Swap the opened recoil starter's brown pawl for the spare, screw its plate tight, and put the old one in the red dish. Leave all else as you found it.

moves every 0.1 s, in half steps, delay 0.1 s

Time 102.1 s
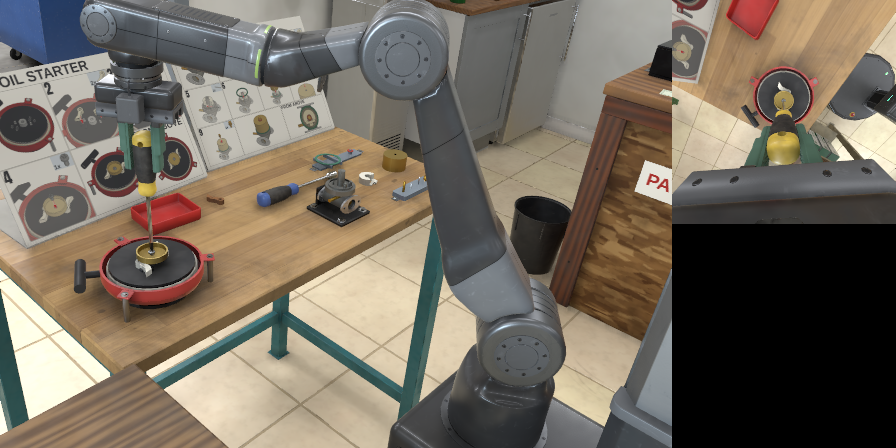C530 R439610473500600500599500511032e526550443

R509498502500384500500
R507496503500384500500
R507498503500392500500
R506504502500432500500
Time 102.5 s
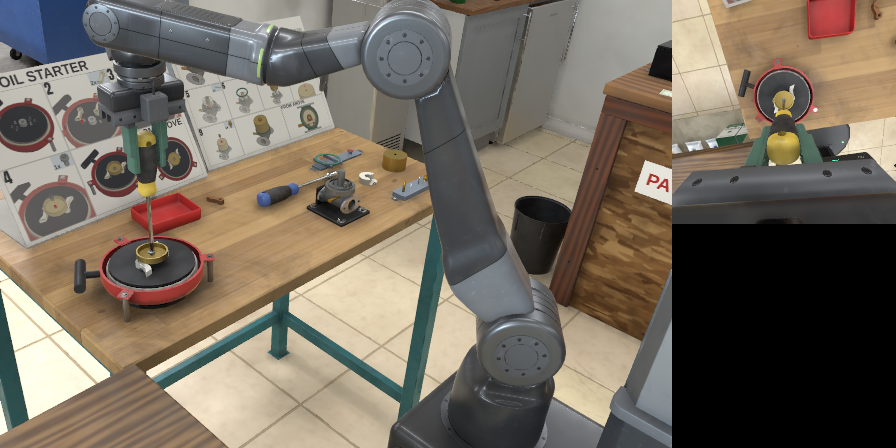C530 R439610473500600500566500575032e527549443

R504510501499482502500
R501508498500544500500
R501504496498592499500
R498504496498612499500
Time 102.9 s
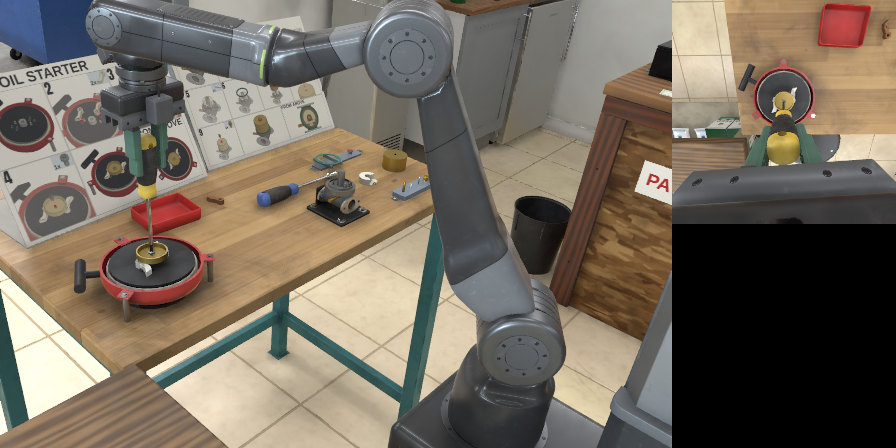C530 R439611473499600500568500573032e527549443

R498504496498616499500
R497504498498618499500
R498504499498618499500
R498504499498618499500
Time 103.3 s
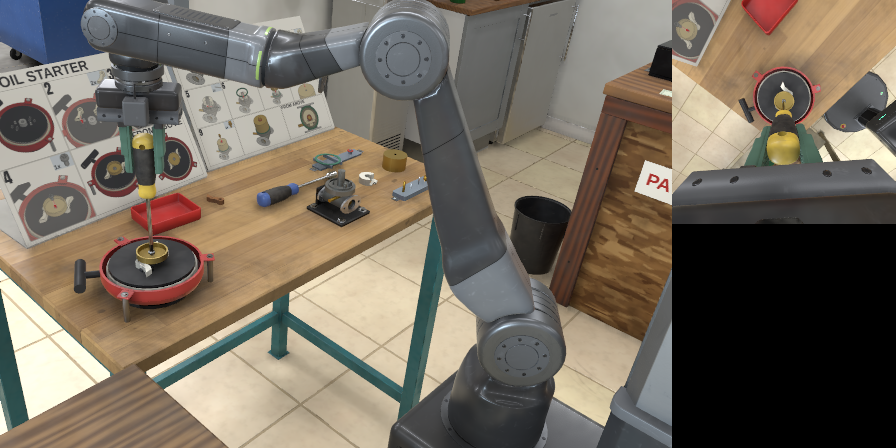C530 R438611473500600500600500498032e526550443

R499504502500618500500
R499504502498618499500
R500504503497618500500
R500504503498618499500
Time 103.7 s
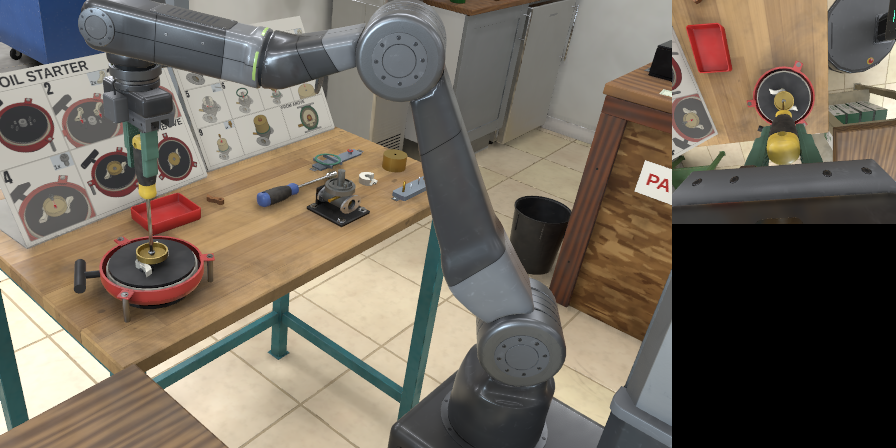C530 R437611473500600500564500423032e525550443

R500504503500618500500
R502504504498618499500
R503504505497618500500
R503506505499618502500
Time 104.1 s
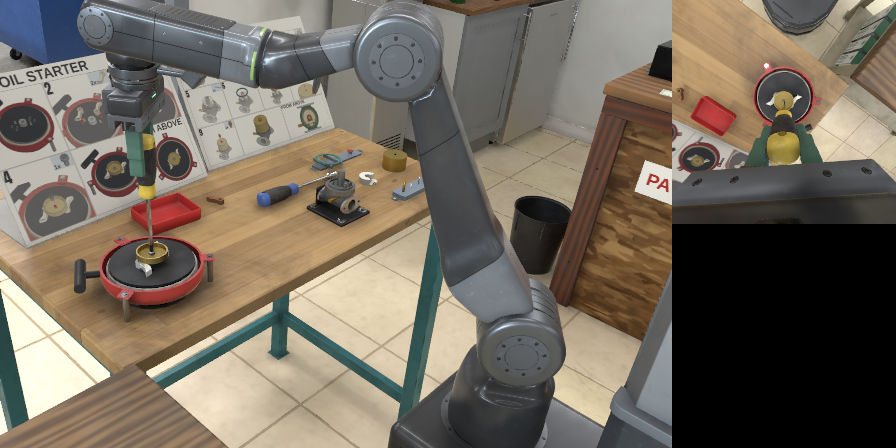C530 R437611474500600500483500401032e525551444

R505506504500618500500
R505506504498618499500
R506506502498618499500
R507506501500618500500
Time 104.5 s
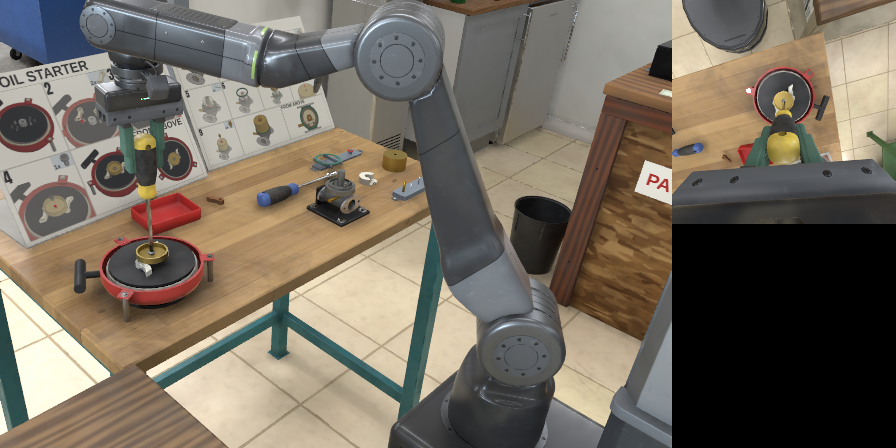C530 R438611475500600500415500448032e525551444

R507506501500618500500
R507506501497618500500
R507506501498610499500
R507506498500570500500
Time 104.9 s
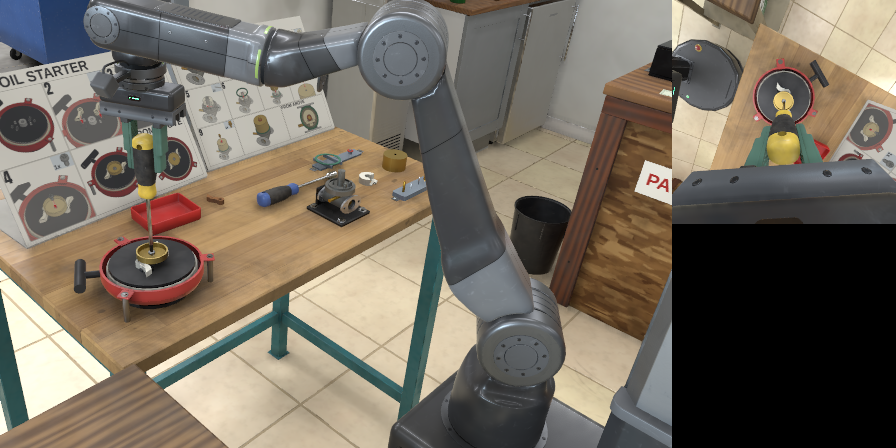C530 R439611476499600500405500530032e526550444

R504506498
hold
hold
R503498500
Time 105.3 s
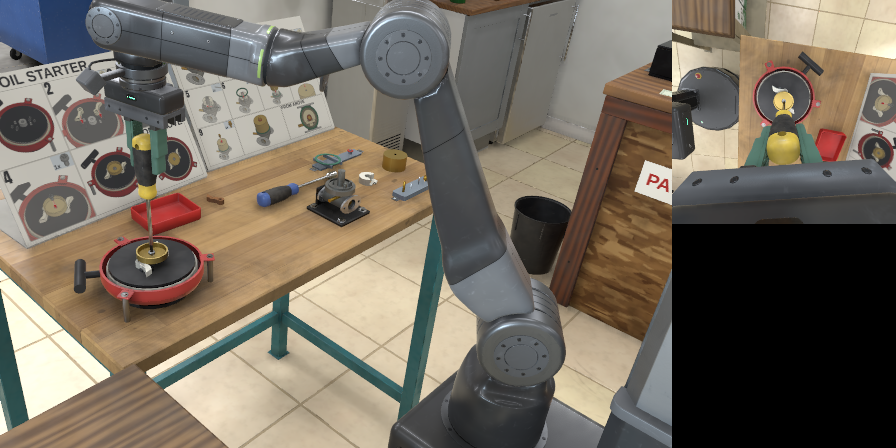C530 R439611475499600500413499548032e527550444

R503492500500494500500
R500490500500454500500
R499494502500410500500
R497498500500390500500
R498498499500386500500
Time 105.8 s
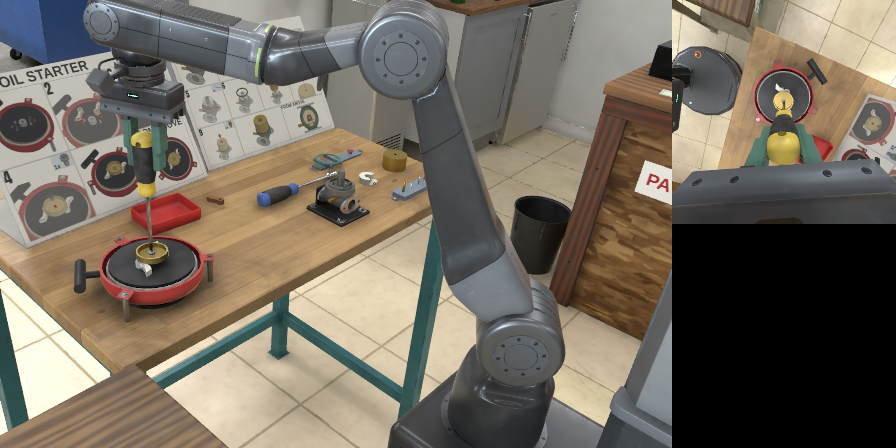C530 R438610475499600500401500517032e526550444

R500496497500384500500
R500498497500384500500
R498498496500384500500
R498498496500384500500
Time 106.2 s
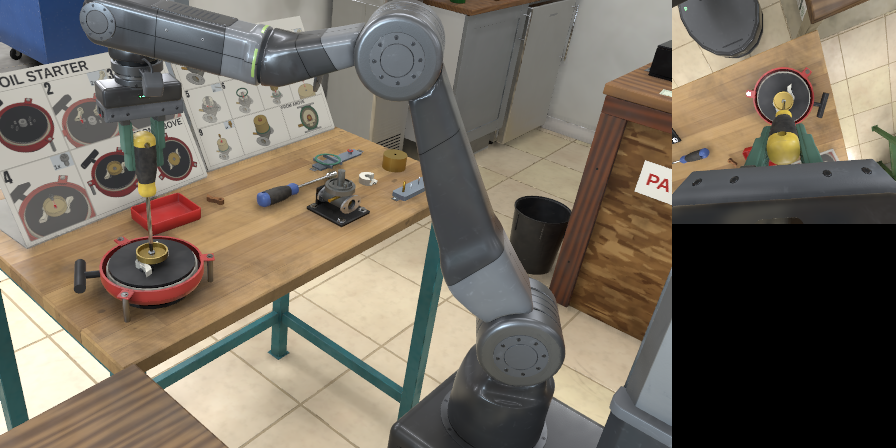C530 R438610475500600500422500437032e525551444

R501498496502386501500
R504498495502386501500
R504498495500384500500
R504498495500384500500
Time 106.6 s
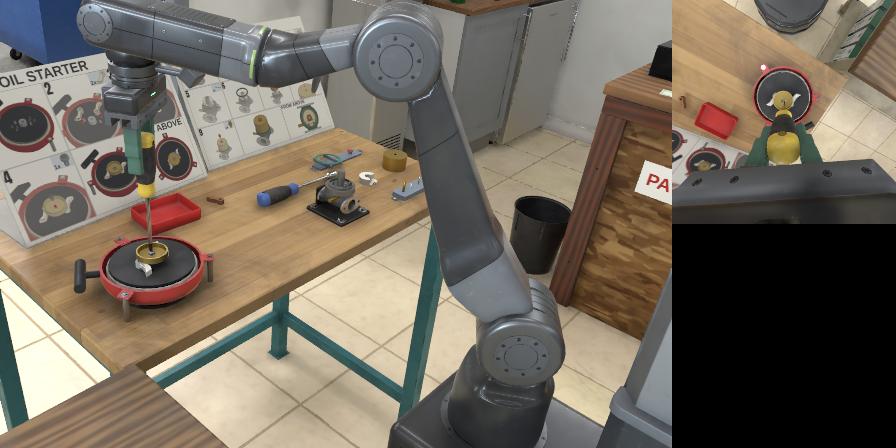C530 R437610474500600500496500400032e525551444

R505498497500384500500
R508496496502384501500
R508496496502384501500
R508498496500384500500
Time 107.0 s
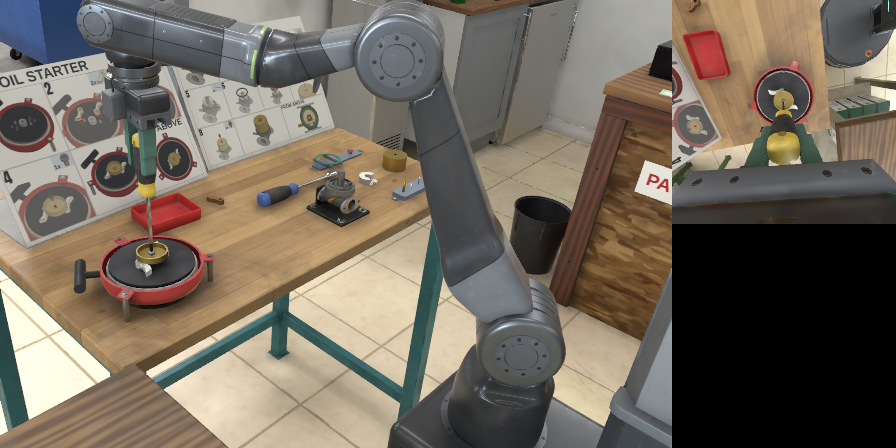C530 R437610473500600500573500432032e525550443

R508498499500384500500
R507498501500386500500
R509496502500386500500
R509498502500384500500
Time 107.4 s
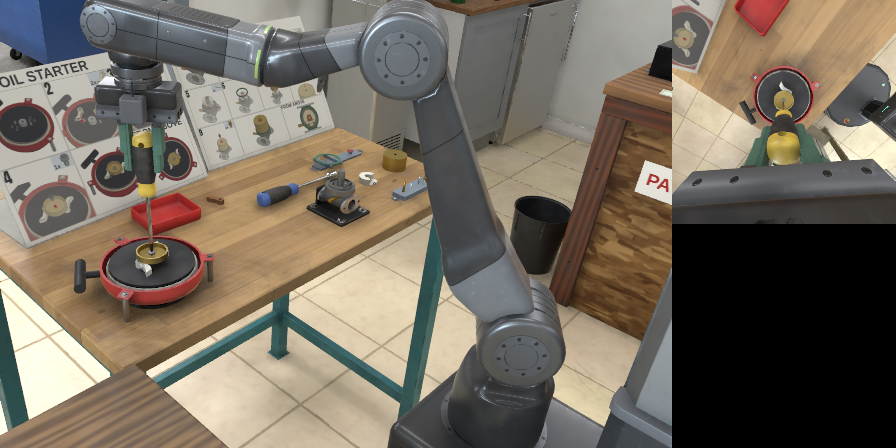C530 R438610473500600500599500511032e526550443

R509498502500384500500
R506498502502392501500
R505504504500432503500
R504510501499482502500
